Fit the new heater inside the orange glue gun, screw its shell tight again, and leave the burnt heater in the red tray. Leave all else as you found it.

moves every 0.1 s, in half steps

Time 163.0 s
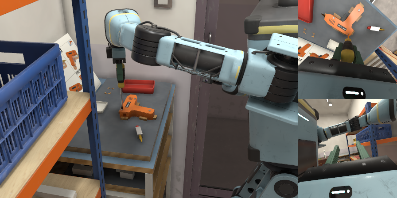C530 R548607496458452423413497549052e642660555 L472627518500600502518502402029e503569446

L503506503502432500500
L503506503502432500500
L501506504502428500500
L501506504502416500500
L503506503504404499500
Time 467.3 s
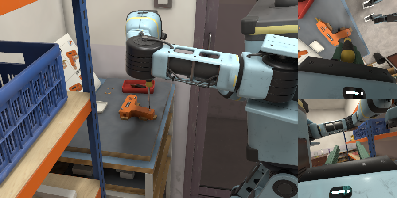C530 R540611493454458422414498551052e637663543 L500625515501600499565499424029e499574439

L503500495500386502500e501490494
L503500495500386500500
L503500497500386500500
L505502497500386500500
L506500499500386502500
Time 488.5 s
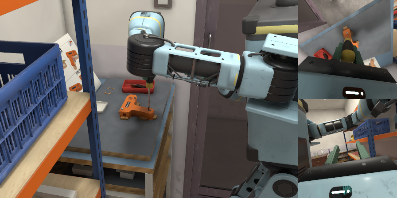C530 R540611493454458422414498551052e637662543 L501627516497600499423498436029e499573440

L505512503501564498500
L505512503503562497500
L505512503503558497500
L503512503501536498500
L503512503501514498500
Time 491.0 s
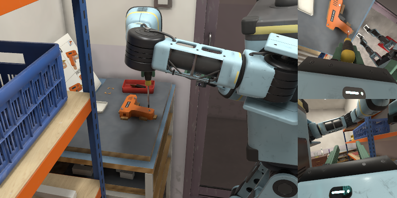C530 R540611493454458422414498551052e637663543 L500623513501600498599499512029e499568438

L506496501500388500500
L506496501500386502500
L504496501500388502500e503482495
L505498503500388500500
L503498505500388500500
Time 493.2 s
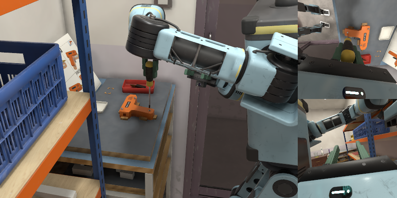C530 R540611493454458422414499551052e637663543 L502624516500600502411499546029e501561439

L502512501
L500512500
L500510500
L500510500
L500512500
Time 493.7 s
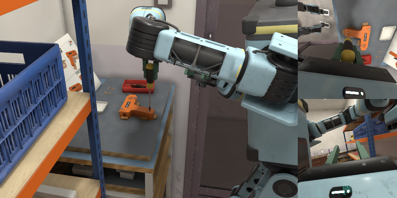C530 R541611493454458422414498551052e637662543 L502627517499600502411499546029e501562440

hold
hold
L500512498500526498500
L501512496500554498500
L501510498500564498500
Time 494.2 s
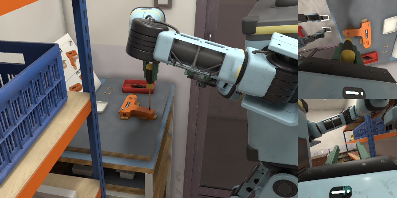C530 R540611493454458422414499551052e637663543 L502627516500600501426499567029e500563439

L501510498500564498500
L501510496500564498500
L501510496500564498500
L501510496500564498500
L499510496500564498500
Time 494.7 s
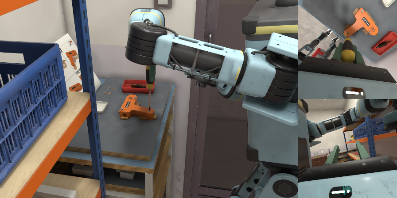C530 R541611493454458422414499551052e637663543 L502627516500600501471499596029e500565439

L499510496500564498500
L499510496500564498500
L499510496500566498500e499504496
L499510496500566498500
L499508496500564498500
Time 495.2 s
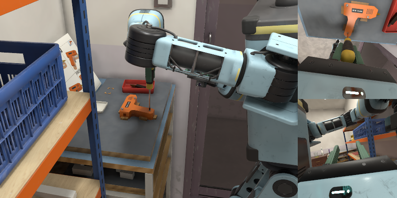C530 R540611493454458422414498551052e637663543 L502627515501600501536499593029e499566438

L497508497500564500500
L497508497500564498500
L497508497498564499500
L497508497498564500500
L497508497498564500500
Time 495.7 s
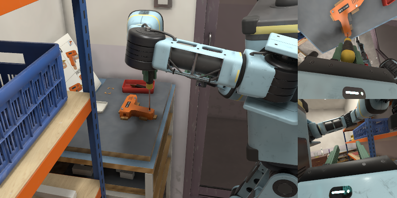C530 R541611493454458422414498551052e637662543 L502627514501600500582499557029e499568438

L495508497500548500500
L497508497498532499500
L500500500500492500500
hold
hold
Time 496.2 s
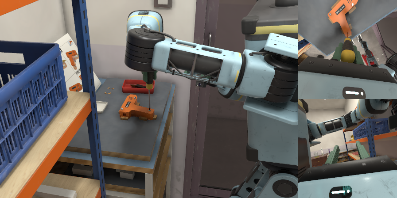C530 R540611493454458422414498551052e637663543 L501627514501600500587499550029e499569438

hold
hold
L500494500500494500500
L500488502500482500500
L501484504500446500500
L498486509500410500500
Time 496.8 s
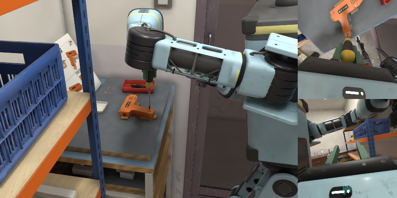C530 R540611493454458422414498551052e637663543 L502625515501600500575499566029e499567438

L490486525500394500500
L478486545500392500500
L468486563500390502500
L461486574500390502500
L457488575500390502500
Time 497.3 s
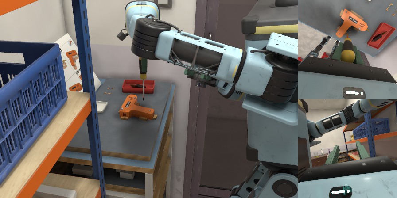C530 R540611493454458422414498551052e637663543 L496622526501600501492499600029e504565451

L458492570500390502500
L465496558500390502500
L474500544500392502500
L485506524500390502500
L494510510500398502500
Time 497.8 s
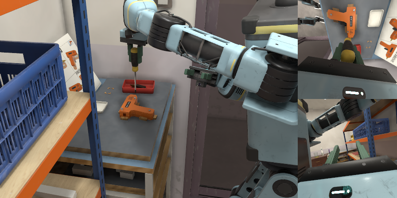C530 R540611493454458422414499551052e637663543 L486621542499600501406499533029e515567469

L496508501500436502500
L498504499500478500500
hold
hold
L500500500500500500500
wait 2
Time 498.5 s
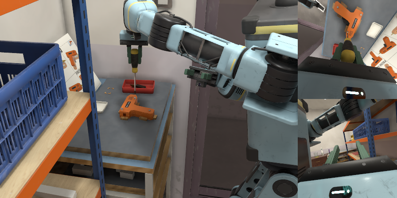C530 R540611493454458422414498551052e637663543 L486622542499600501400499505029e515567470

L500508498
L500516498
L500518498
L500514498
L500510498
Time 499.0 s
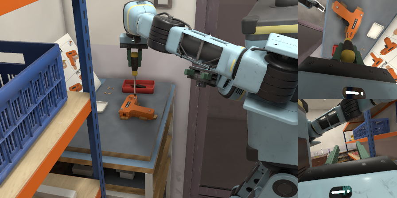C530 R540611493454458422414499551052e637663543 L486625541499600501400499506029e514569469

L500510498
L500510500
L500510500500502500500
L502510500500512500500
L502510500500524500500
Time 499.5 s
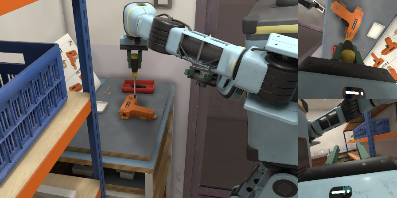C530 R541611493454458422414498551052e637662543 L486626541498600501400498509029e514569469

L502510500500538498500
L502510500500550498500
L501510498500560498500
L501510498500566498500
L501510498500570498500
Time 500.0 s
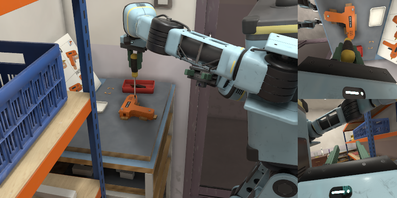C530 R541611493454458422414499551052e638662543 L486626541499600501416499555029e513570468

L501510498500570498500
L501510498500570498500
L501510498500570498500
L501510496500570498500
L501510496500570498500
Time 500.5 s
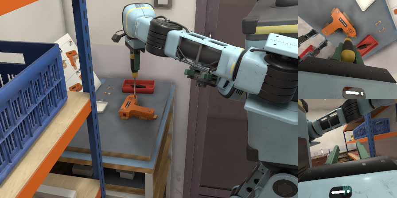C530 R541611493454458422414499551052e637662543 L486626540500600501467499594029e512571467

L501510496500570498500
L499510496500572498500
L499510496500584498500
L499510496498596499500
L497510497498604499500
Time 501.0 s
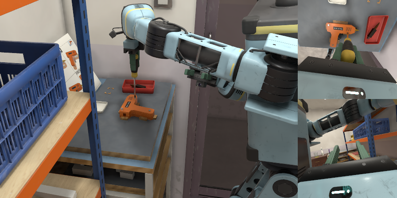C530 R541611493454458422414499551052e637663543 L486626539501600501540499591029e512571466

L495510497498610499500
L495510497500612498500
L495510497500612498500
L496510499498612499500
L494510501498612500500
